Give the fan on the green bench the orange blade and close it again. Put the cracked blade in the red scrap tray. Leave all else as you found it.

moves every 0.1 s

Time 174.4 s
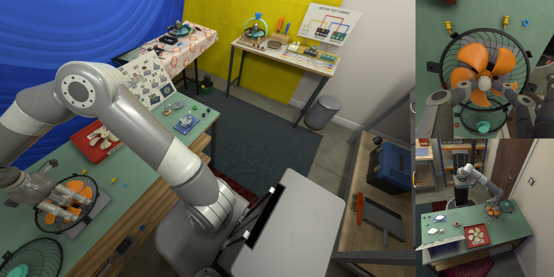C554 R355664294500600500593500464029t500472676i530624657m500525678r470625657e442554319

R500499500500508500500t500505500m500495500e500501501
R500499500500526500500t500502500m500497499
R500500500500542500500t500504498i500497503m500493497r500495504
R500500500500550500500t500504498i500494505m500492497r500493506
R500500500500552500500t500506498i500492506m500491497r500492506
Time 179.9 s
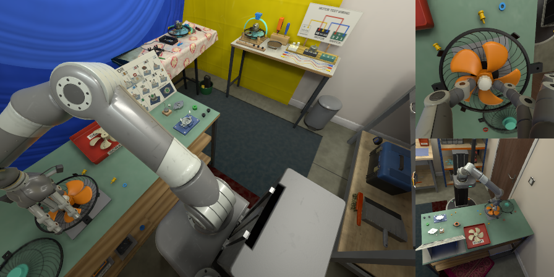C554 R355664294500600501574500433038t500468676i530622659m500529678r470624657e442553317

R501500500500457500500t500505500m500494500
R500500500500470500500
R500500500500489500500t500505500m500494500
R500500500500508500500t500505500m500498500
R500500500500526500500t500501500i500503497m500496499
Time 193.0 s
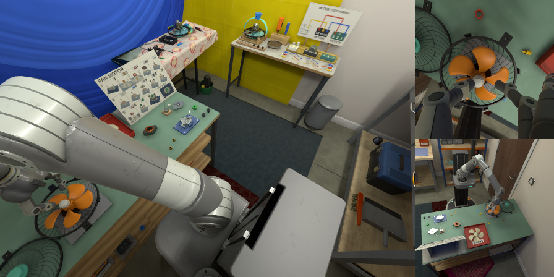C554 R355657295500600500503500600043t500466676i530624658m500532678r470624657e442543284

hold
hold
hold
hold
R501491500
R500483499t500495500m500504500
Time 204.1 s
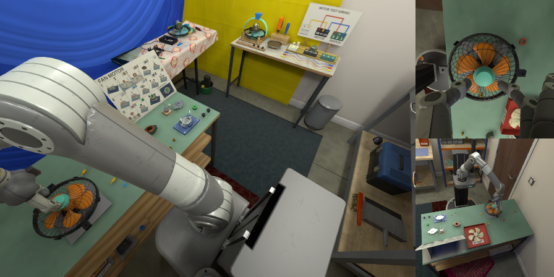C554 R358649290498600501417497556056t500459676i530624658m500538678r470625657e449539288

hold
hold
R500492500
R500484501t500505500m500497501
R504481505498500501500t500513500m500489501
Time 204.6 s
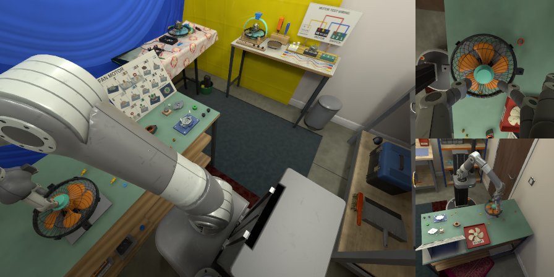C554 R358645290497600501417497556053t500461676i530624658m500537678r470625657e450538288

R509485512495500503500m500488500
R516498523491500507500t500502499m500498499
R522512531488500510500t500507498i500499501m500491497r500499501
R525519535487500511500t500504500i500501499m500496500r500500499
R526521535486499511500t500506499i500499500m500493499r500499501
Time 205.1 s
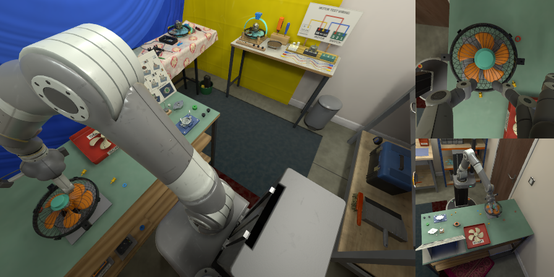C554 R368648304482597482417495556029t500472675i530623658m500525677r470623659e463533296

R526522534486499511500t500511497i500497503m500484495r500496503
R524523534486500511500t500502500i500502498m500498500r500502498
R523526532486500511500t500507498i500501499m500491498r500500499
R521529529486500511500t500496502i500504496m500509504r500504497
R519533525486500511500
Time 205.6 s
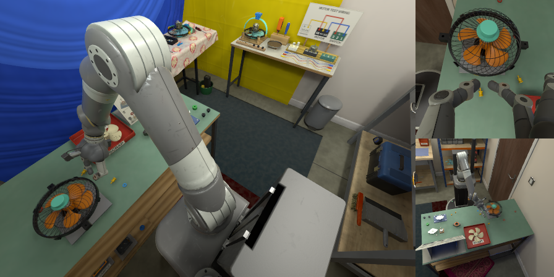C554 R380662321463583458418492557019t500477675i530623658m500519677r470624658e469535315

R516537522486500511500t500495502
R512539517486500510500
R509539512488500509500m500501500
R505532506491501507500
R502522502494501505500
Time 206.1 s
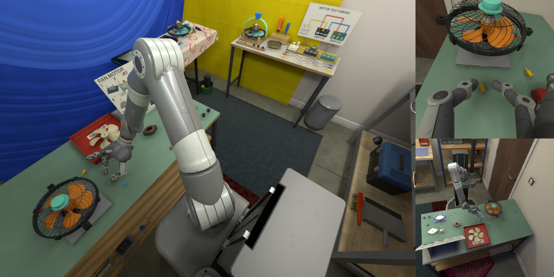C554 R384681327451565442420492559027t500474676i530625657m500525678r470625657e470553343

R501511500
hold
hold
hold
hold
Re510505509
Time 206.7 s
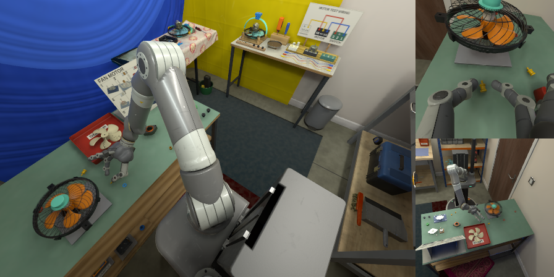C554 R385683327450564442420491559027t500474676i530625657m500525678r470625657e471557346

Re519510517
Re522512519
Re522513518
Re521515518
Re521516517
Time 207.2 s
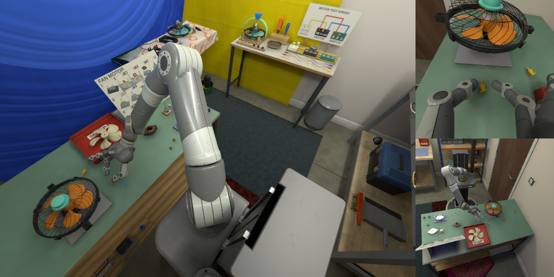C554 R385683327450564442420491559028t500474676i530625657m500525678r470625657e482563356

Re520517516
Re518517514
Re518518514
Re518518513
Re516519512
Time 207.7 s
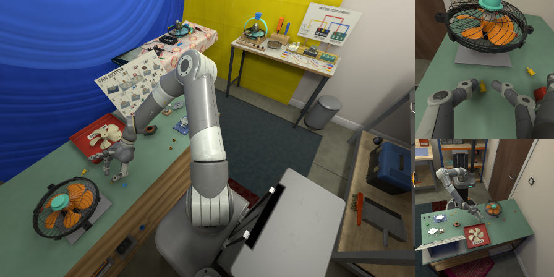C554 R384683327450564442420491559028t500474676i530625657m500525678r470625657e492572364

Re516520512
R500500500e516521511
Re515521510
Re515522510
Re513522509
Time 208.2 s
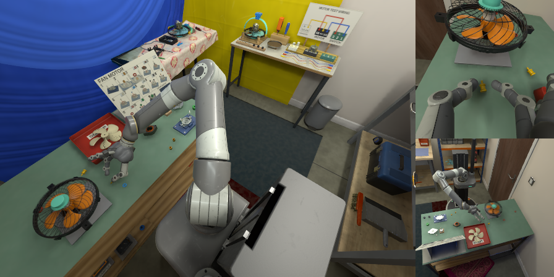C554 R385683327450564442420491559028t500474676i530625657m500525678r470625657e501583370

Re513523508
Re513525508
Re512524507
hold
hold
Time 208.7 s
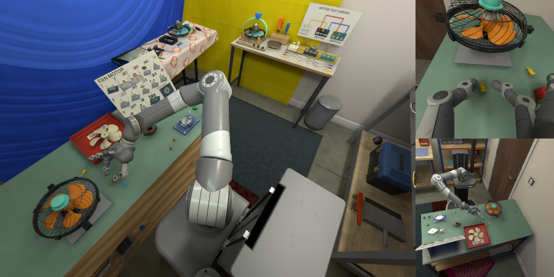C554 R385683327450564442420491559028t500474676i530625657m500525678r470625657e507594373

hold
hold
R499502500500496500500
R498504500500493500500
R497507500500489500500
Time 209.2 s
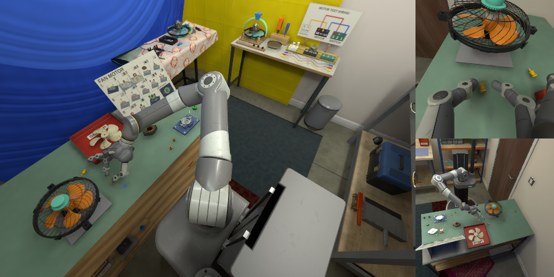C554 R384684327453564439417491555028t500474676i530625657m500525678r470625657e505596374

R497509500500487500500
R497510500500489500500
R499511500500493500500
R500511500
R500511500
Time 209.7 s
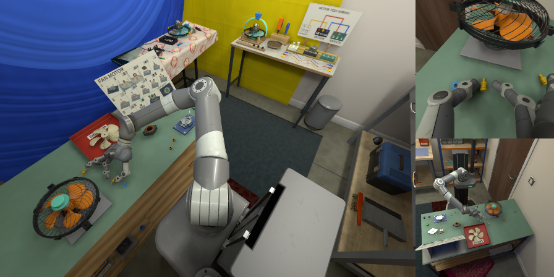C554 R383689327464564432409491541028t500474676i530625657m500525678r470625657e498603375

R500507500
hold
hold
Rt500504500m500495500
hold
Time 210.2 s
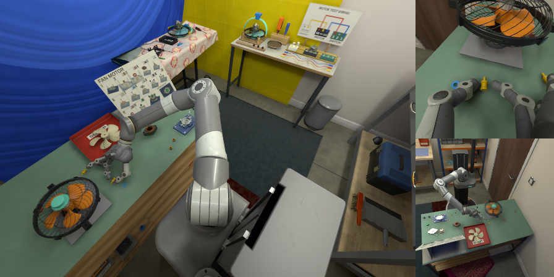C554 R383690327464564432409492541024t500475676i530625657m500523678r470625657e497603375

Rt500504500m500495500
Rt500505500m500494500
Rm500495500
R499502501t500505500m500494500
Rt500505500m500494500
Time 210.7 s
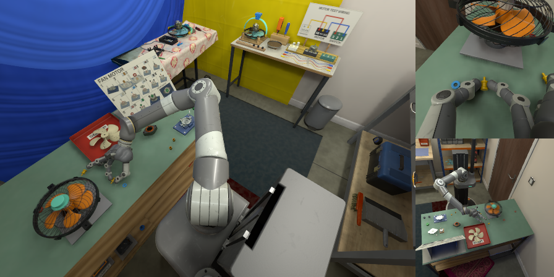C554 R383691327464564432409492541011t500480676i530625657m500515678r470625657e497603375

Rt500505500m500494500
Rt500505500m500494500
Rt500502499i500499501m500496498r500499501
Rt500504498i500495505m500492496r500496503
Rt500505497i500493506m500491495r500493506
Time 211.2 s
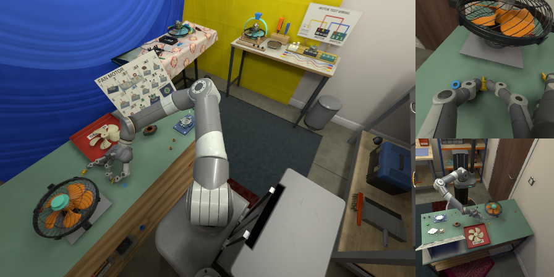C554 R383691327464564432409492541007t500481676i530623659m500511678r470622659e497603375

Rt500507498i500493506m500490496r500493506
Ri500492506r500492506
Ri500492506m500491497r500492506
Ri500492506r500492506
Ri500492505r500492505
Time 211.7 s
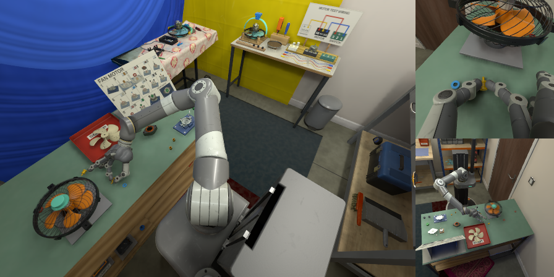C554 R383691327464564432409491541006t500482676i530611668m500511678r470612667e497603375

R500499500i500492505r500492505
R500493500
R502484500i500493504r500492505
R505477500t500505498i500495502m500492497
R508468500t500503499i500499500m500495498r500498501e512482496
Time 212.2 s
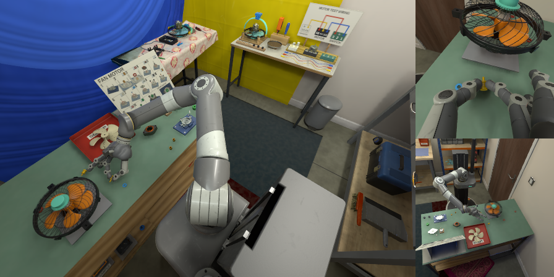C554 R385683327463564433409491541005t500483676i530600674m500511678r470602673e500599375

R511457499500499500500i500503498r500503498e516474493
R513456494504496500500i500506496r500505497e513467490
R513463485509492501500i500506497r500504497
R510472479512489502500t500504498i500503498m500493497
R508480477514487502500m500494498r500499500
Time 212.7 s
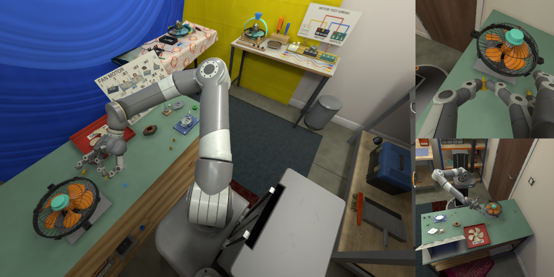C554 R391663320470573439405484527006t500482676i530606670m500511678r470606670e505581368

R506486476514487502500t500503499m500495498r500501500
R505489476514488503500i500502499r500502499
R505491476513488503500i500503499r500503498
R505493477513488502500i500503498
R504494477514488502500
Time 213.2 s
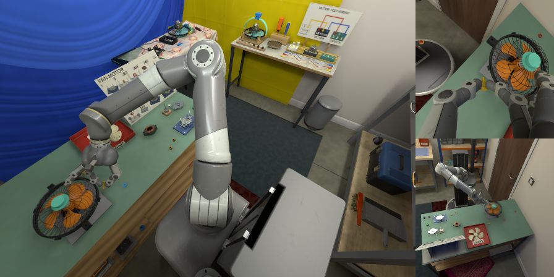C554 R394658308479586454403476499006t500482676i530609669m500511678r470609669e500563358

R505495476514488502500
R505495476514488503500e489475477
R504496476514488503500e489476476
R505497476514488503500
R505497476514488502500
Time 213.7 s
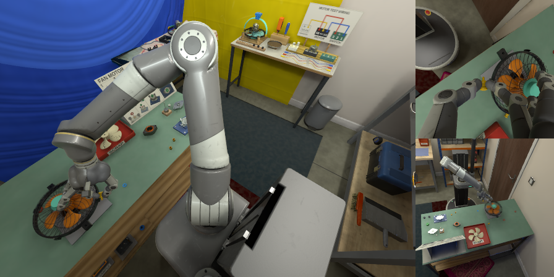C554 R397656295482595475408475470006t500482676i530610668m500511678r470609669e493548345

R504496476514488502500
R504497477514488503500
R504498477514488503500
R503497477513489503500
R502498477513489503500
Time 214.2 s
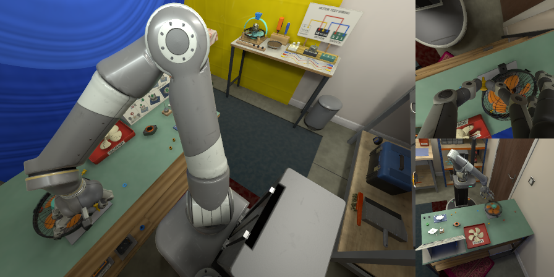C554 R399655283480598497419482445006t500482676i530610668m500511678r470609669e487536325

R501499478514488504500
R499499479514488504500
R497500481513488505500
R493502484512488506500e492491466
R488504487512487506500e486497478
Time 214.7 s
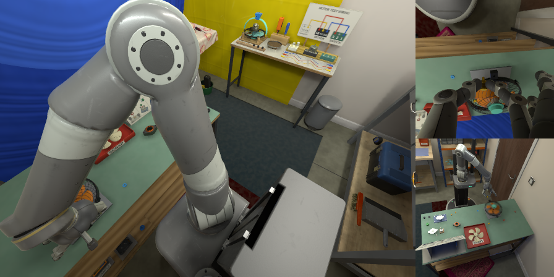C554 R396655273470594516436492424006t500482676i530610668m500511678r470609669e483528304

R481506490511488507500e480501487
R476509494509489509500e479503491
R480512498506491508500t500505498i500498501m500493497r500499501e480504492
R489515499503495505500i500496503r500496502e483504496
R496513500501498502500t500506498i500495504m500492497r500494504e487504499
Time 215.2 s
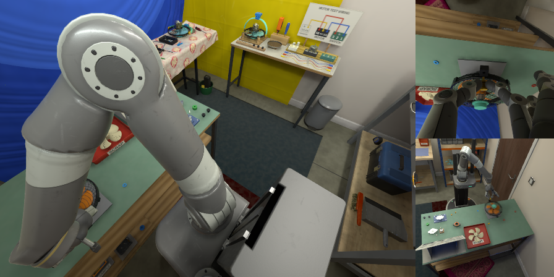C554 R387661270457587521449496414006t500482676i530607670m500511678r470607670e471530299

Ri500493504m500491496r500493504e494502501
Rt500505498i500493504m500492497r500493504
Rt500503499i500497501m500495498r500497501
Ri500503498m500496498r500503498
R500502500i500506496r500507496
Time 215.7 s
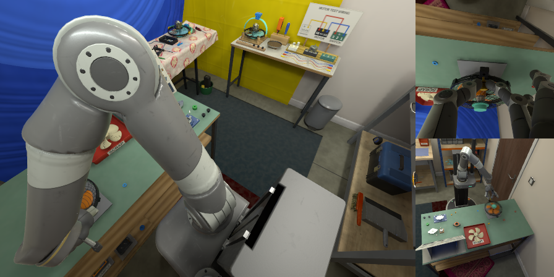C554 R387662270456587521449496414006t500483676i530603672m500512678r470602672e470530299

R500505499i500507496m500495498r500507496
R500506499
R500506500i500504498r500504498
R500505500
R501504500
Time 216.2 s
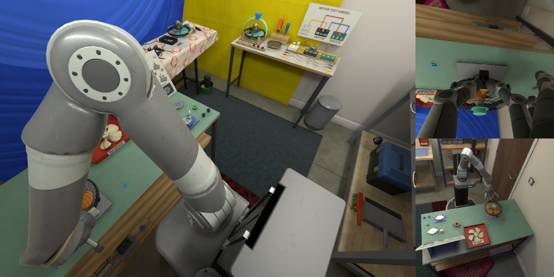C554 R387665270456587521449496414006t500483676i530610668m500512678r470610668e467532300

R501503500
hold
Rt500504499i500498501m500493498r500498501
Ri500495503m500492497r500496502
Rt500504498i500494504r500495503
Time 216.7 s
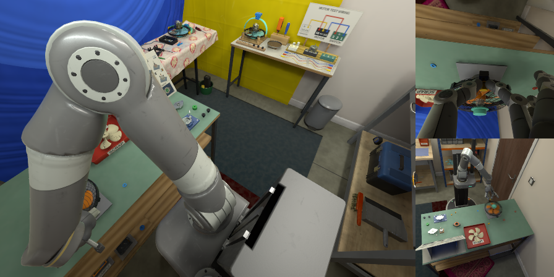C554 R387665270456587522449496414005t500483676i530607670m500511678r470607670e466532300

R501503500r500496502
R501506500r500497502
R501506500
R501505500
hold
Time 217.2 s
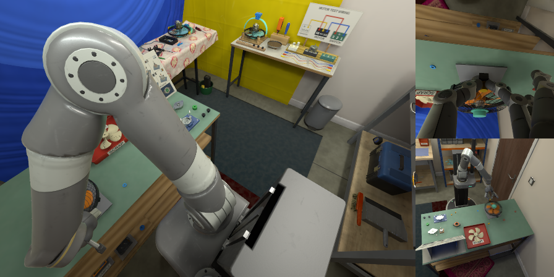C554 R387667270456587522449496414005t500483675i530604672m500511678r470604672e465532300

hold
hold
R500501501t500502500m500496499
R500500501t500500501m500499500
R500500501t500498500m500501500
R500500500t500497500m500503500
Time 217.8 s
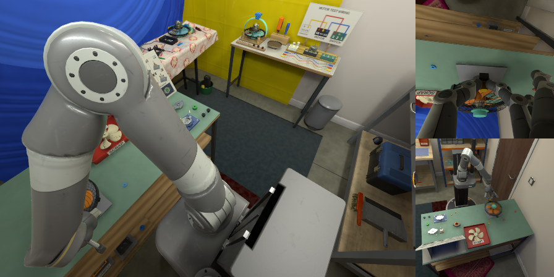C554 R388666270456587521449496414007t500482676i530604672m500512678r470604672e466532300

Rt500496499m500504499
R500499500t500494500i500506496m500509500r500506496
R500495500i500513491r500513491
R500491500t500498500i500515489r500516489
R500489501i500513490m500502500r500513491
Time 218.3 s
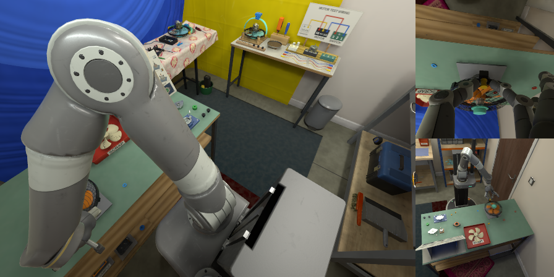C554 R388664270456587521449496414022t500476675i530617663m500521678r470618663e468531299

R499489501500500499500i500509493r500509493
R496492503499501496500
R493496504499502493500i500503498r500502498
R493498504499502493500r500503497
R496499503499501494500i500501499
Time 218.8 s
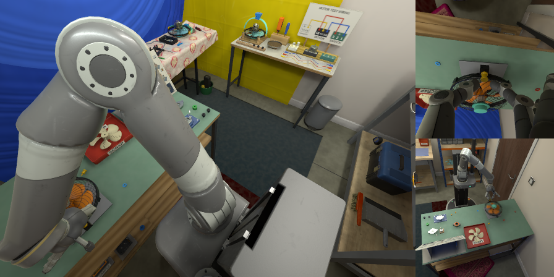C554 R386661271465591521447499415022t500477675i530625657m500521678r470622659e468532302

R498499501
hold
R500500500i500503497
hold
hold
hold
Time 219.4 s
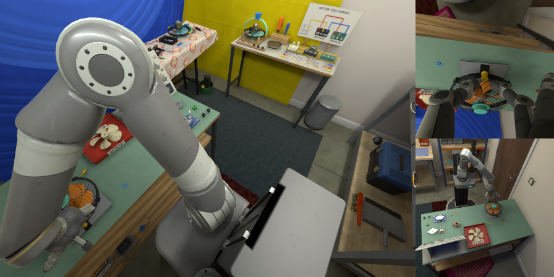C554 R385661271466592521447500415022t500477675i530622659m500521678r470622659e467532303

R500500500500500499500t500504500i500502498m500495500r500502498
hold
R500501500m500495500
Rt500504501m500495500r500503497
Rm500495500
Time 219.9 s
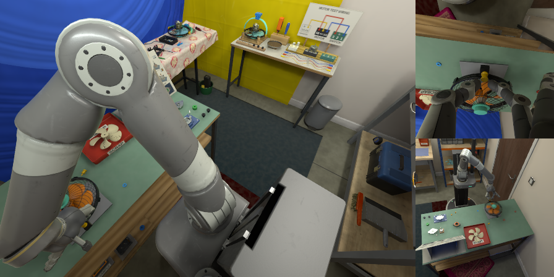C554 R385661271467592521447500415012t500481675i530621660m500516678r470621660e466533304

Rt500504500m500495500
Rt500505500m500495500
Rt500505500m500495500
Rt500505500m500495500
Rt500505500
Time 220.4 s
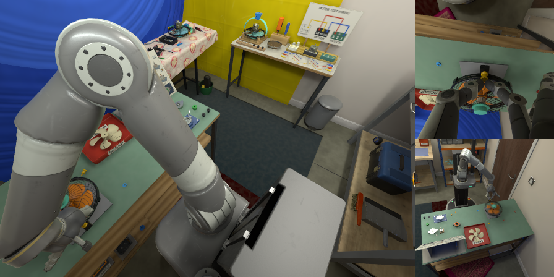C554 R385661271467592521447500415000t500487676i530621660m500509678r470621661e466533304

Rt500503499m500495498
Rt500509496i500499500m500485493r500500499
R500502501t500511495i500495504m500482491r500496504
R499504501i500493506r500493505
R499505500t500511495i500494504m500482491r500493505
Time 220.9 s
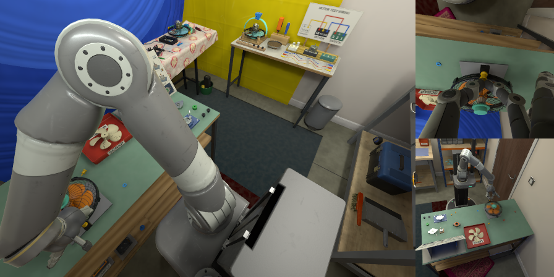C554 R385661271467592521447500415000t500489675i530614666m500507677r470615665e466533304

R498506500t500514494i500496503m500479490r500492505
R499507499t500516492i500496503m500475487r500492505
R500508498t500518491i500494504m500472484r500492505
R502508498t500520490i500497502m500469482r500492505
R503509499t500522489m500466480r500493504
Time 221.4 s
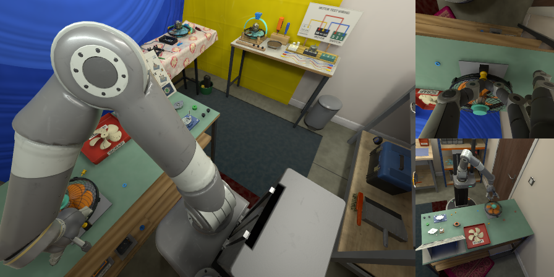C554 R384662271467592521447501415000t500490675i530607671m500507677r470604672e464534304

R503510500i500499500
R502511501i500499500
R500511501i500498501r500498501
Rt500521489i500495503
R499508501
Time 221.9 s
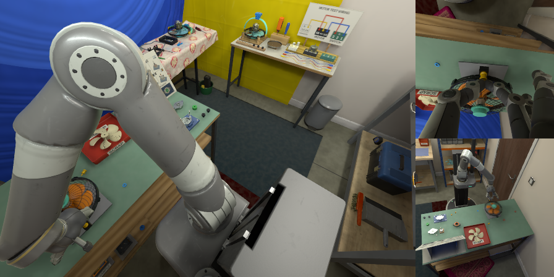C554 R384663271467592521447500415000t500490675i530604672m500507677r470599675e463534304

R499508500r500499500
R500507500r500499500
Rr500498500
Rr500497501
hold
Rm500467480r500499500
R500506500t500512493i500506496m500478487r500507496
R500505500t500496499i500516489m500500497r500520489
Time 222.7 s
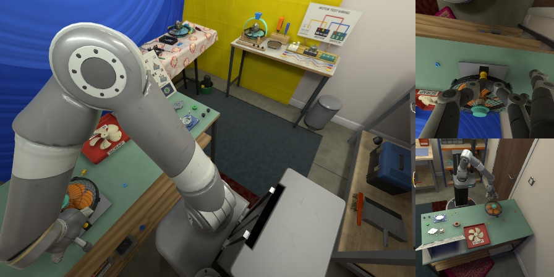C554 R384663271467592521447501415000t500490675i530602674m500507677r470596675e464534304

R500503501t500485501i500517488m500516500r500522487
R500501501t500483502i500515489m500517502r500521486
R501500501t500481503i500511491m500514502r500513490
R500499500t500490501
R500498500t500497500r500502498
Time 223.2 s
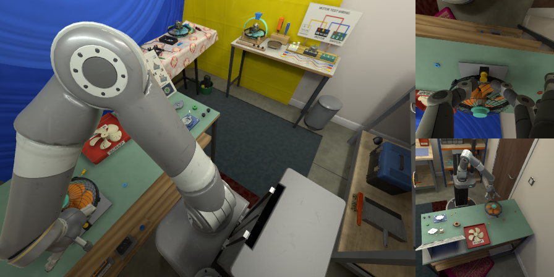C554 R385663271467592521447500415028t500472676i530623658m500523678r470623659e464534304

R500498500t500501500r500503497
R500495500
R500492500
R500491500
R500492500
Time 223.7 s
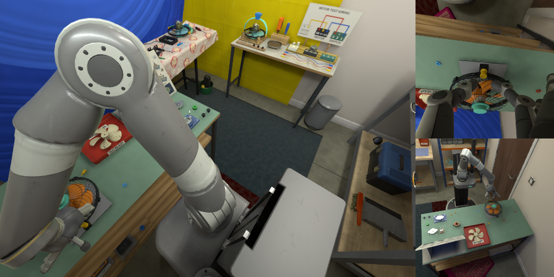C554 R385660271467592521447500415028t500473676i530624657m500524678r470622659e467532303

R500495500
hold
hold
hold
R501492500
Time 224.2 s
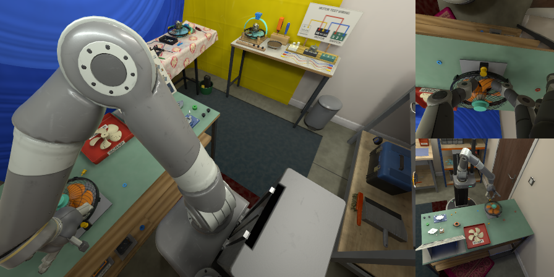C554 R385658271467592521447500415028t500473676i530624657m500524678r470622659e468532303

R500483502499501500500
R496477507498503499500e514496505
R490478514495504497500e509501514
R483486525491507495500e499508527
R478494533488510494500e489516537
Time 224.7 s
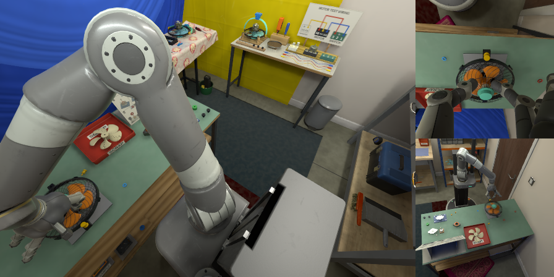C554 R379648279474595514440495420028t500473676i530625657m500524678r470622659e473532309

R475499537487512493500e484522540
R475500537488512492500e483525539
R475499536488511493500
R475499537488511493500
R476500537487511493500
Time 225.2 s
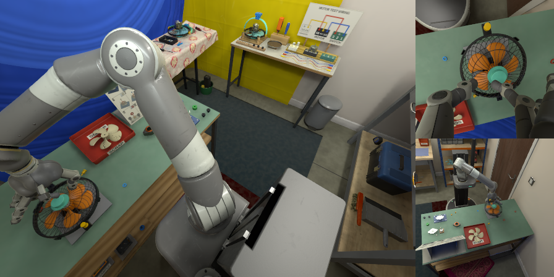C554 R366648299489599494423488438028t500473676i530625657m500524678r470622659e464545329

R476501536487511494500
R477502536488512494500
R478503534488512493500
R478505533487511494500e481534521
R479508531487511495500e481536520
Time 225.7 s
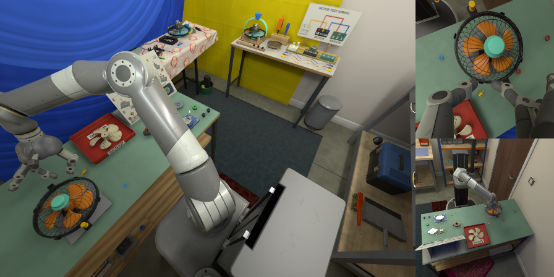C554 R354650317497596471410485460028t500473676i530625657m500524678r470622659e454562341

R482511530487512495500
R483513527487511495500
R484516525487511495500
R486520524487512496500
R488523521487512497500
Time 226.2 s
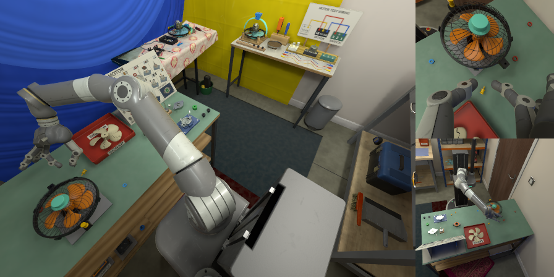C554 R345658331497585448402487484028t500473676i530625657m500524678r470622659e444582348

R489526518486512497500
R491531515486512498500
R493534512487512498500
R496535509487512499500
R498536506488511500500
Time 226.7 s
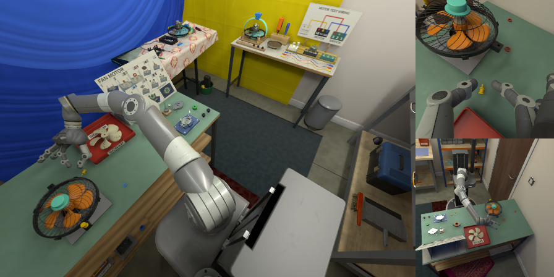C554 R341676337486570429401490510028t500473676i530625657m500524678r470622659e441603354

R499530503491509500500e508529512
R500519501494506500500e508521509
R500509500e504510504
hold
R500500500
hold
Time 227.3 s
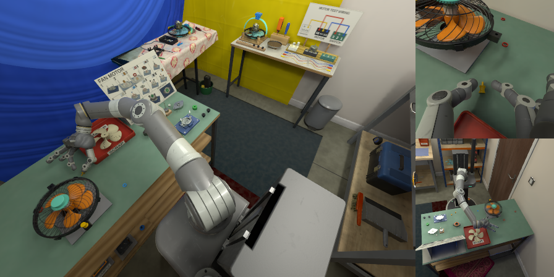C554 R341683338481564426402492517028t500473676i530625657m500524678r470622659e444613357

R501501501
R501506501
R501511501
R500513501
R500513500
